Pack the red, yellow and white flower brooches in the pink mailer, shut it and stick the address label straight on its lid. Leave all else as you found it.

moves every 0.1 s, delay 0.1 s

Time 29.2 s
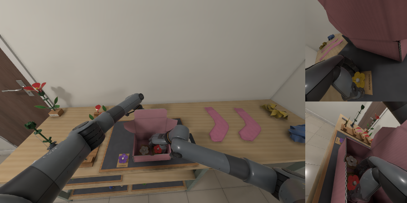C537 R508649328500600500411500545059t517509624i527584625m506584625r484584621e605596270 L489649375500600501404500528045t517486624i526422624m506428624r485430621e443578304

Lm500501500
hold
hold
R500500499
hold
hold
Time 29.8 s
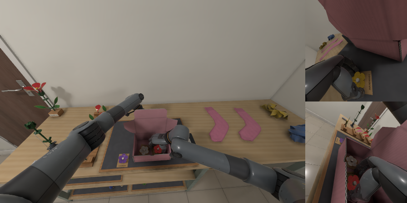C537 R507649328500600500411500545059t517509624i527584625m506584625r484584621e605596270 L489649375500600501404500528045t517486624i526422624m506428624r485430621e443578304

hold
Re498504497
Re493514491
Re489521486
Re488520485
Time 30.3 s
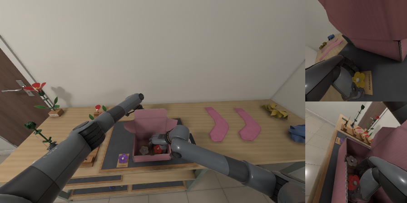C537 R507649328500600500411500545059t517509624i527584625m506584625r484584621e604599268 L489649375500600501404500528045t517486624i526422624m506428624r485430621e443578304

R501500501
hold
hold
hold
R500481498498500501500 L499498500
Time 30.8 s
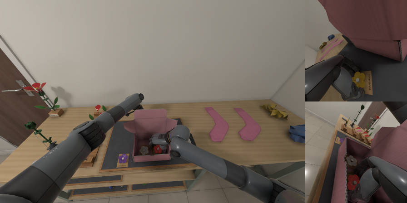C537 R508649328500600500411500545059t517509624i527584625m506584625r484584621e601604264 L489650375500600501404500528045t517486624i526422624m506428624r485430621e443578304

R501461497496501503500t500501500i500498500m500497500r500497500 L498493499
R503452494494501506500t500507500i499492500m500491500r501492500e509489504 L494486499500499499500e478498499
R506451490491502509500t500510500i499488500m500488500r501488500 L487480497500498499500
R509457487488503511500t500510500i499488500m500488500r501488500 L476479494500497499500
R511465487487504512500t500510500i499494500m500494500r500495500 L466481492501496499500
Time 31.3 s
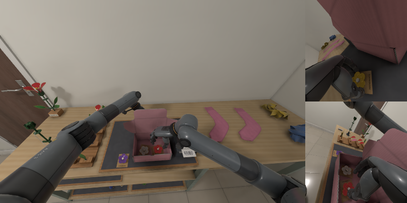C537 R509628324489599490412495547043t517516624i526575625m506575625r485575621e605599265 L485643374501600501404500526045t517486624i526422624m506428624r485430621e434578303

R514473487487504513500t500500499m500499499r500496500 L457483489501495499500
R516478488487505513500t500502499i500497499m500498499 L453485486500494498500
R519483489487506513500t500503500i500498500m500498500 L452486483500494498500e453497475
R523487490488506513500t500504500m500499500 L454487481501494498500e455494473
R529492492489507513500i500499500 L455487477501494498500
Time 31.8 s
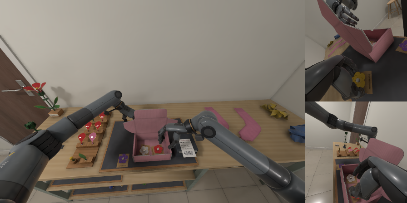C537 R517615317464588470419487558031t517522624i526569625m506570625r485569621e613596255 L461634368503600504401502517044t517486624i526422624m506428624r485430621e408578293

R535495494489509512500m500499500 L457487473501495498500
R542499498490511511500t500501500i500501500m500499500 L461485469501495498500t500497500i500502500m500502500r500501500
R548502503492512511500i500501500 L465485464501495498500
R550505510494514509500 L472484459502494498500
R548507517494516508500 L480483456502494498500
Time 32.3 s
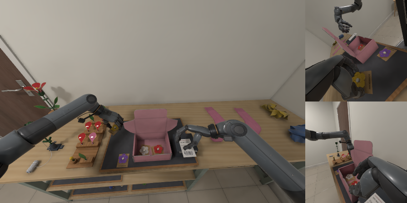C537 R538613317439571466437481575028t517524624i526569625m506569624r485569621e616595234 L440626351505600508400505507044t517485624i526423625m506428625r485431621e386574273

R538506526494516507500 L495484454501494498500e476470456
R527504535495516506500 L510485455499494499500e482466462
R512499543495517506500 L527488462498494499500
R500496548494517506500 L539492471498494499500
R491493551494516505500 L547497480498493500500
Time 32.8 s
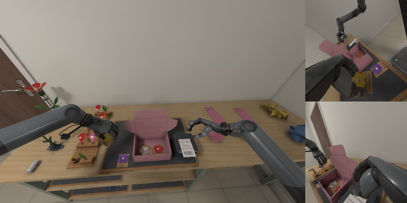C537 R552614335422559481465483592028t517524624i526569625m506569624r485569621e613598232 L444619329506599509400506495043t517485624i526423625m506428625r485431621e374559251

R486491552494515505500 L551501488497493500500
R485490551494515506500 L553504496497493500500
R486489551494515506500 L553507501497493501500
R488489550494516506500 L553509504497492501500
R489489548495516506500 L552511506497491501500
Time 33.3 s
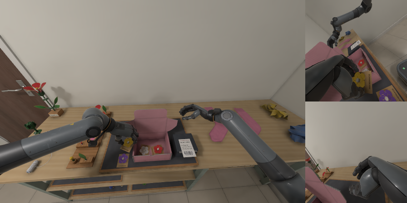C537 R546608362413549497493493599028t517524624i526569625m506569624r485569621e611599250 L471621324503600504402503481043t517485624i526423625m506428625r485431621e378567260

R489490541496514506500 L550512508498491501500
R490492533496511505500 L547512508498492501500
R493495519 L540511507499492501500
L533510506499493501500
L519506503500496500500
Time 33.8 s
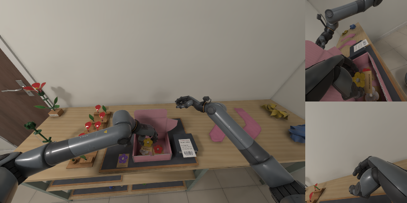C537 R542605379410542510511500599028t517524624i526569625m506569624r485569621e605600263 L496627328500600500406500466043t517485624i526423625m506428625r485431621e393583276

hold
hold
hold
hold
hold
